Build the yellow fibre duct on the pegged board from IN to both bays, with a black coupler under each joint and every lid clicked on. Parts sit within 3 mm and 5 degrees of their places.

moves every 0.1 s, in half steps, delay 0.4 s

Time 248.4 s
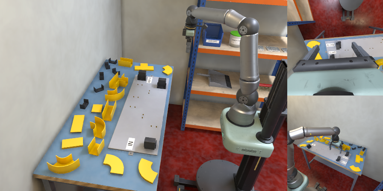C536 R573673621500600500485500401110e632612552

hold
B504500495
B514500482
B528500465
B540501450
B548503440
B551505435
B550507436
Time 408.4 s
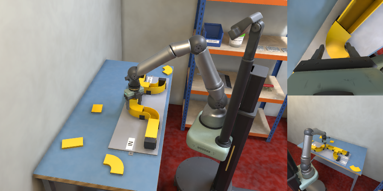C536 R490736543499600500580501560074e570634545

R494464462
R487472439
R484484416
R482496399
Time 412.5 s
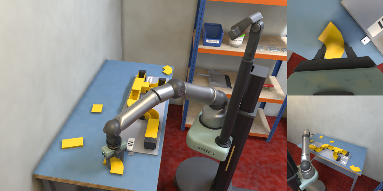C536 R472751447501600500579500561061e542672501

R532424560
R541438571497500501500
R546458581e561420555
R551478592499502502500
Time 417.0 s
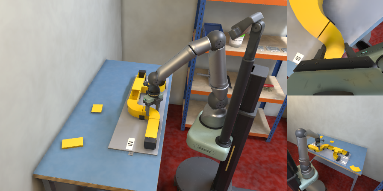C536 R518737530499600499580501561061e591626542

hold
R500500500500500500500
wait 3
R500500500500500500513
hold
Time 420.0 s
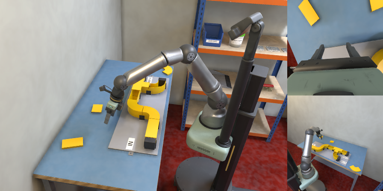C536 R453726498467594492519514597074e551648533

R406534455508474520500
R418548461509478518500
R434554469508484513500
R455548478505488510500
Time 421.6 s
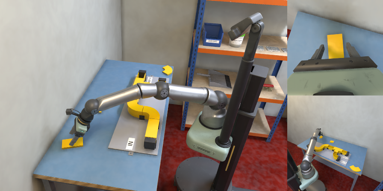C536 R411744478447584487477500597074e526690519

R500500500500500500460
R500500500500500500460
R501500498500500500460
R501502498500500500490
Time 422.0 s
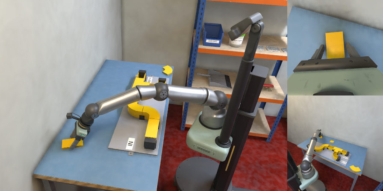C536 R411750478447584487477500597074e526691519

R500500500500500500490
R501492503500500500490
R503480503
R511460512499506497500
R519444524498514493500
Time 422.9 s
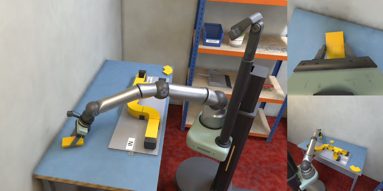C536 R413743480447584489480501598059e528684520

R569476581495548484500
R574490587497552484500
R576500594498554487500e549438511
R578502594500556487500
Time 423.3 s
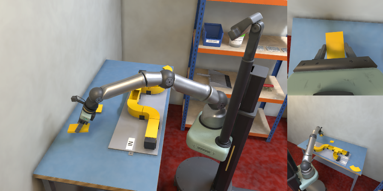C536 R422729492454589497504506600059e536667526

R578502592503556491500
R578502592505556491500
R578500592506556494500
R576502592508556496500
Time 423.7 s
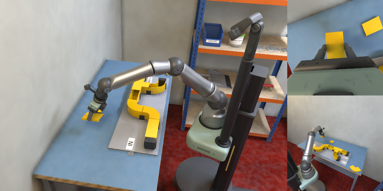C536 R439727512465593511543506590059e546653529

R578502592509556499500
R578500592510556501500
R578498592512556502500
R577500590514554503500e529482495
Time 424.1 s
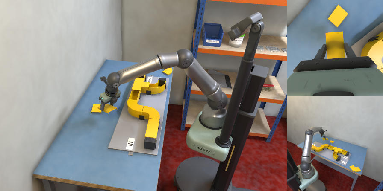C536 R456727532477594526577501564059e556644531

R574500591517552506500
R572500586518550508500
R561506574516542508500
R545510554513532506500
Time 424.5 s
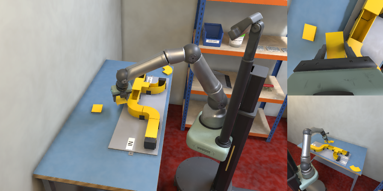C536 R473727553490591540597499526059e564639532

R527512532507518504500
R512510515504508501500
R505506504
R500502500
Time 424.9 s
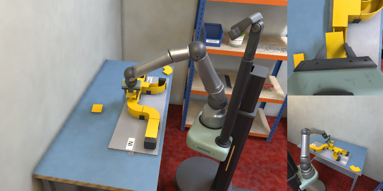C536 R488728570501585552600504491059e568637532

hold
hold
R500506500
R500514500
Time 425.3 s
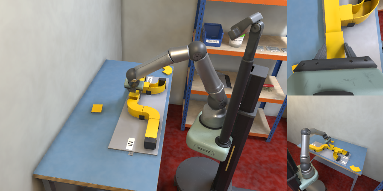C536 R491729573504584554599505485059e567637532

R500516500
R500514500
R496508501
R494502500
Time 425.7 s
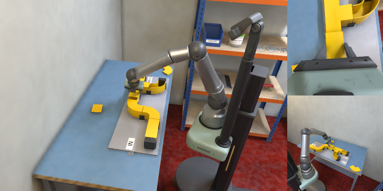C536 R491730574504584554599505485059e567637532

R496500501
hold
R498502499501500496500
R498504499500502494500
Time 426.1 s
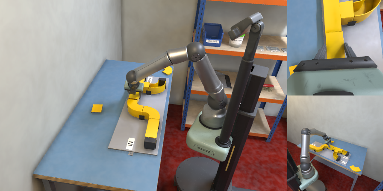C536 R490733574504584554599505485059e565638531

R500508500498502493500
R502508501499500496500
R502512501
R501516503
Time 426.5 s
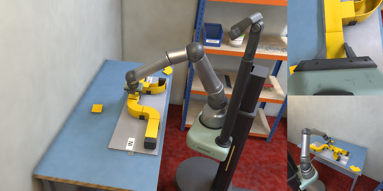C536 R490733573505584555599503485059e564639531

R502522505498500499500
R502528507
R504532508
R503536510
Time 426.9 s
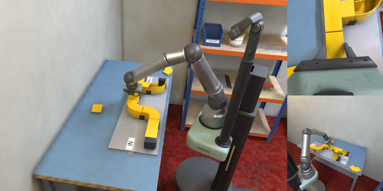C536 R490734574508583555599501485059e562640531

hold
R503534510
R502522505
R501510503
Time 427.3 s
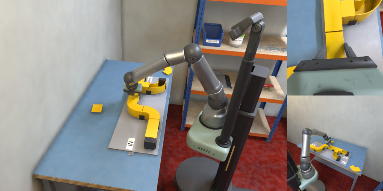C536 R490735574508584554599501485059e562640531

R502508501
hold
hold
R500500500500500500500
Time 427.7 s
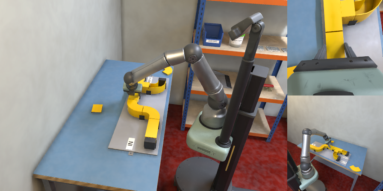C536 R490735574508584554599501485059e562640531

hold
hold
hold
R500500500500500500513
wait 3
R500500500
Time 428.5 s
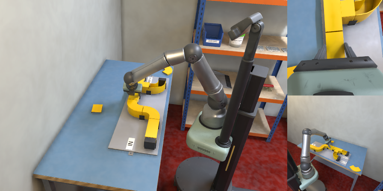C536 R490735574508584554599501485061e563640531

R502496501
R500486500498500499500
R494470498
R481462494496498501503
R458466486489496501500
R435476480485496499500
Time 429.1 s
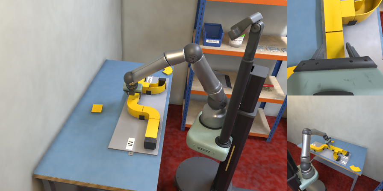C536 R490734574508584554599500485072e563639532

R413490470481494500500
R400500464477492500500
R396504464474492502500
R394506464474492502500
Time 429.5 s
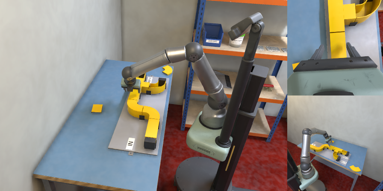C536 R483726571507587549599500487075e560641534

R396512464476492502500
R400526466476490502500
R407542468478492503500
R421552473482494504500
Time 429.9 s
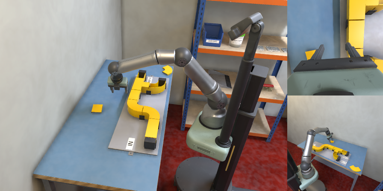C536 R461726564505594534600498493075e545653538

R440556477486494504500
R458550486490496503500
R477536494495498502500
R491520497
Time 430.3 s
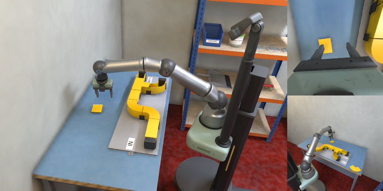C536 R440732556502599517600498499075e528676543

R497506497
hold
hold
R500510500
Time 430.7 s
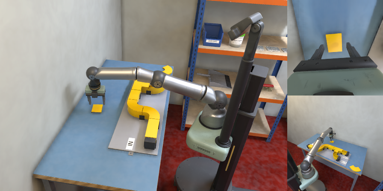C536 R433742553500599511600500502075e523688545

R499520502498500499500
R499530502
R499536502
R501530498
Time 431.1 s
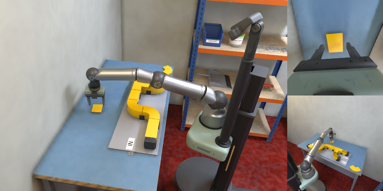C536 R432742553500599511600500502075e523688544

R500516500
R500506500
R500504500500500500460
R500500500500500500460
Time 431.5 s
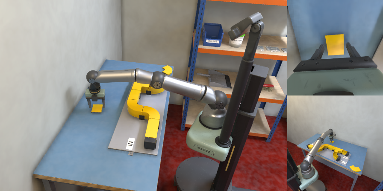C536 R432749553500599510600500502075e523689545

R500500500500500500460
R500500500500500500490
R500498500500500500490
R500490500500500500490
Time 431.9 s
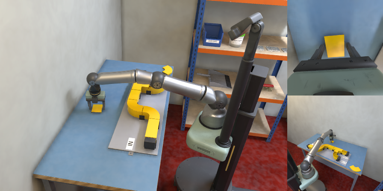C536 R432751553500599510600500502060e523689545

R503480503
R511462512500502500500
R519442524
R530428536499502502500
R541424548
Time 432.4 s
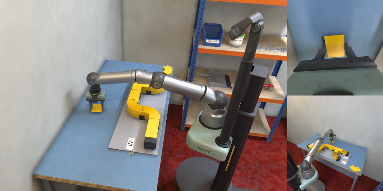C536 R432749553500599510600500502059e523688545

R551436562500504500500
R556456570500506500500e553426518
R564476577502504501500
R571488582502504501500
